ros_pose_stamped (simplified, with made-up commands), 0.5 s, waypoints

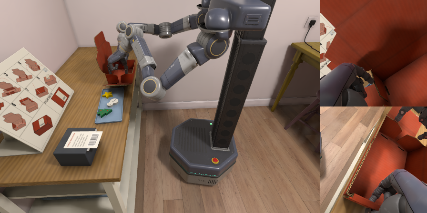R 572 -110 790, 2 -24 -97, -4 97 -24, 1, tips 15 34 123, 17 55 122, 7 46 62, -10 44 56, -22 42 51. L 549 99 854, 0 0 -100, -98 -18 0, 49, tips 15 -3 124, 15 -90 125, 7 -44 74, -10 -40 66, -22 -39 60. Base. Camera 177 931 1310, 13 -77 -63, -99 -15 -2
right_pose: {position: {x: 0.5724, y: -0.1099, z: 0.7900}, orientation: {x: -0.020, y: 0.992, z: -0.123, w: 0.008}}
right_gripper: {position: 0.0011}
right_thumb: {thumb_x: 0.0150, thumb_y: 0.0342, thumb_z: 0.1234}
right_index: {index_x: 0.0171, index_y: 0.0545, index_z: 0.1215}
right_middle: {middle_x: 0.0067, middle_y: 0.0460, middle_z: 0.0616}
right_ring: {ring_x: -0.0098, ring_y: 0.0436, ring_z: 0.0558}
right_little: {little_x: -0.0222, little_y: 0.0421, little_z: 0.0512}
left_pose: {position: {x: 0.5487, y: 0.0990, z: 0.8538}, orientation: {x: 0.767, y: -0.642, z: 0.000, w: 0.000}}
left_gripper: {position: 0.0488}
left_thumb: {thumb_x: 0.0152, thumb_y: -0.0032, thumb_z: 0.1243}
left_index: {index_x: 0.0155, index_y: -0.0902, index_z: 0.1252}
left_middle: {middle_x: 0.0065, middle_y: -0.0437, middle_z: 0.0744}
left_ring: {ring_x: -0.0102, ring_y: -0.0404, ring_z: 0.0661}
left_little: {little_x: -0.0216, little_y: -0.0392, little_z: 0.0598}
base: {forward: 0.0000, left: 0.0000, turn_left: 0.000}

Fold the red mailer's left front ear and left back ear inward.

right_pose: {position: {x: 0.5720, y: -0.1114, z: 0.7805}, orientation: {x: -0.019, y: 0.992, z: -0.122, w: 0.004}}
right_gripper: {position: 0.0000}
right_thumb: {thumb_x: 0.0172, thumb_y: 0.0498, thumb_z: 0.1183}
right_index: {index_x: 0.0173, index_y: 0.0522, index_z: 0.1213}
right_middle: {middle_x: 0.0067, middle_y: 0.0451, middle_z: 0.0632}
right_ring: {ring_x: -0.0098, ring_y: 0.0437, ring_z: 0.0555}
right_little: {little_x: -0.0218, little_y: 0.0418, little_z: 0.0516}
left_pose: {position: {x: 0.5497, y: 0.0957, z: 0.8422}, orientation: {x: 0.766, y: -0.642, z: -0.001, w: 0.001}}
left_gripper: {position: 0.0486}
left_thumb: {thumb_x: 0.0150, thumb_y: -0.0036, thumb_z: 0.1243}
left_index: {index_x: 0.0155, index_y: -0.0904, index_z: 0.1252}
left_middle: {middle_x: 0.0066, middle_y: -0.0437, middle_z: 0.0745}
left_ring: {ring_x: -0.0102, ring_y: -0.0404, ring_z: 0.0655}
left_little: {little_x: -0.0211, little_y: -0.0385, little_z: 0.0593}
